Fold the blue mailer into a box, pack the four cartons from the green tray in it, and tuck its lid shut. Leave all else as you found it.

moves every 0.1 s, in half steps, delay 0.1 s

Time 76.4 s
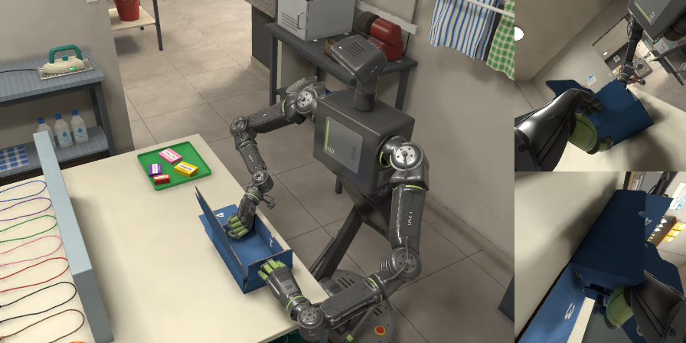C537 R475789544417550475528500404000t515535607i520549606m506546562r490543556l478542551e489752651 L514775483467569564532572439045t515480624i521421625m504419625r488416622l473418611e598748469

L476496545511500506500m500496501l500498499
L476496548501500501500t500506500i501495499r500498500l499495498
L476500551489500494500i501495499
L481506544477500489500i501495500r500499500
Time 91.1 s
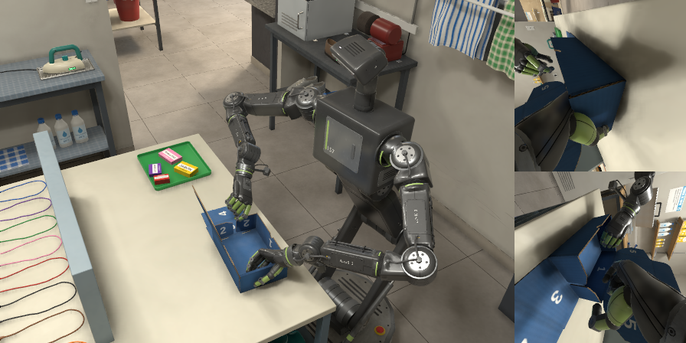C537 R479775554446580474542498409028t516517606i516576607m506543574r490540566l478539557e483727662 L500791493432560457540482410006t515466624i521445625m504447624r487449622l473448609e609743465

R477498550512500462500
R477502550511500464500l501500502 Lr501502499
R479506551508502464500 Li499507497
R477514550508508464500
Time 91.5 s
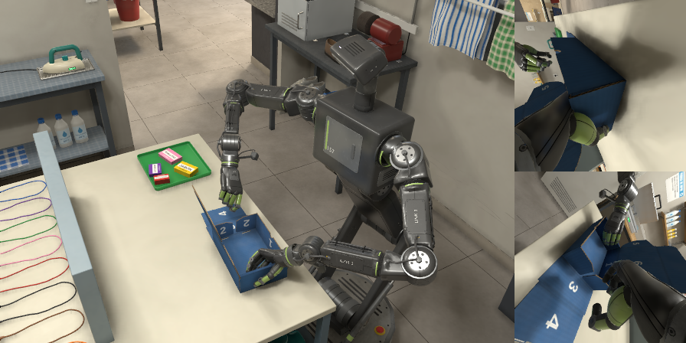C537 R474776567473594481539493408028t516517606i516576607m506543574r490540566l479539560e486720670 L500791493432560458540482410006t515467624i521446625m504447624r488450622l473448609e609743465

R476522548506512465500
R476532545503518468500
R476540543502524472500
R477546540501526475500
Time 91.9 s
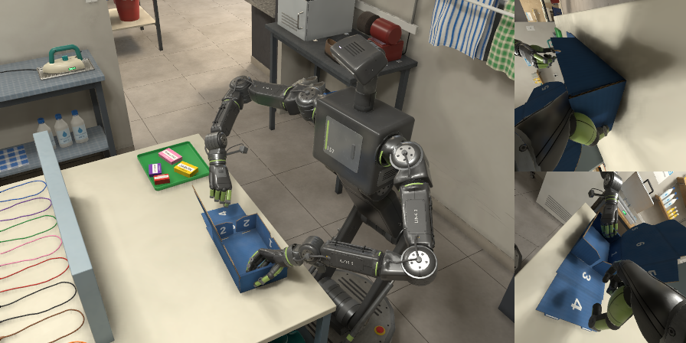C537 R468784577493599486523487404028t516517606i516576607m506543574r490540566l479539560e489720674 L500791493432560458540482410006t515467624i521446625m504447624r488450622l473448609e609743465

R478550536501524477500
R487548525501518486500
R495544512500510492500
R500540503
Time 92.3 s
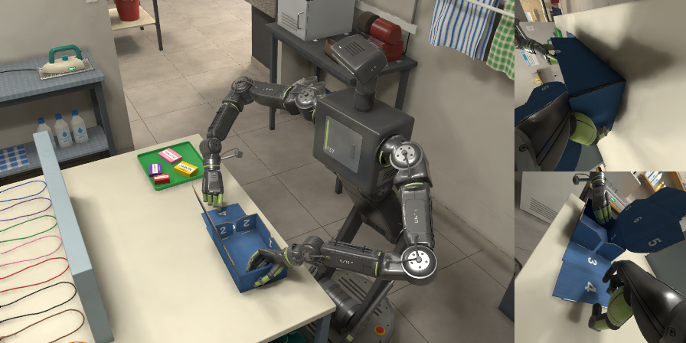C537 R466795582502599486511486402028t516517606i516576607m506543574r490540566l479539560e490722675 L500791493432560458540482410006t515467624i521446625m504447624r488450622l473448609e609743465

R501534499
R501518499
R503506500
R503506500
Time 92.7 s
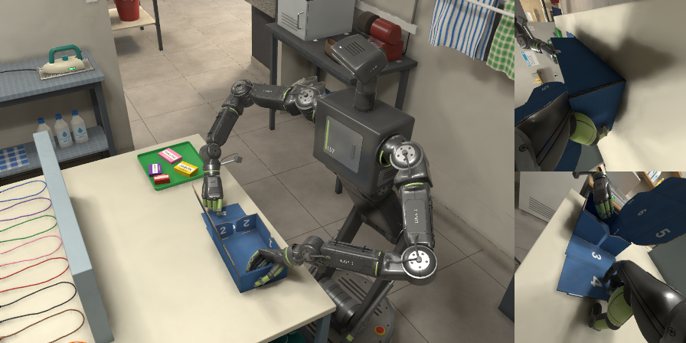C537 R466798582502599486511486402027t516518606i516576607m506543574r490540566l479539560e489724673 L500791493432560458540482410006t515467624i521446625m504447624r488450622l473448609e609743465

hold
hold
R506504495
R509502486t500498501e493496493 Lt500488497r500503498
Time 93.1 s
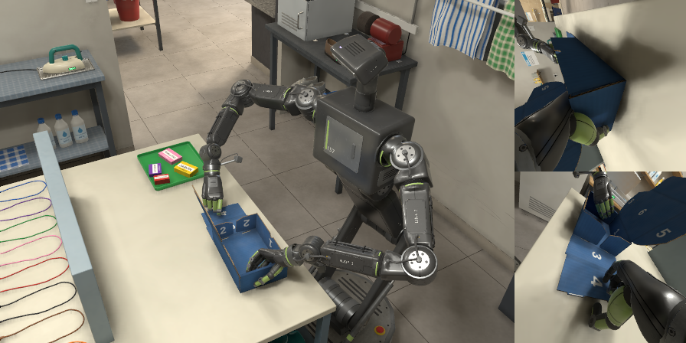C537 R466798581501599487511487401027t516518606i516576607m506543574r490540566l479539560e489724673 L500791493432560458540482410006t515467624i521446625m504447624r488450622l473448609e609743465

R514502477
R516500473497500500500
R514496480494500500500t501500500
R512490487487500498500
